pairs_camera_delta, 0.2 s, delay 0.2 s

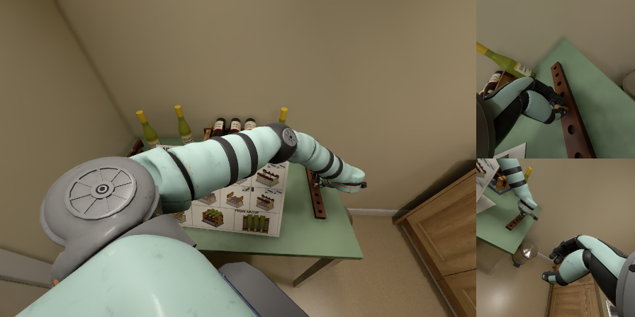R 422 191 207, 2 69 73, 33 -69 64, 26, tips 12 20 105, 20 59 105, 6 59 105. L 320 106 712, 2 68 74, 15 72 -67, 3, tips 13 -30 104, 20 -44 105, 6 -48 105. Base. Head 42 46. Camera 640, -2 -68 -73

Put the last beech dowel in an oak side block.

R: position x=+0 y=+0 z=+0 rotation rx=-0.1 ry=+0.0 rz=+0.0 grip=+1 thumb thumb_x=+0 thumb_y=-1 thumb_z=+0 middle middle_x=+0 middle_y=+1 middle_z=+0 | L: position x=-39 y=-40 z=-18 rotation rx=-3.6 ry=-4.7 rz=-7.7 grip=-3 thumb thumb_x=+1 thumb_y=-12 thumb_z=-4 index index_x=-2 index_y=+6 index_z=-2 middle middle_x=-1 middle_y=+9 middle_z=-4 | base forward=+0 left=+0 turn_left=+0.0 | head pan=-0.1 tilt=+0.0
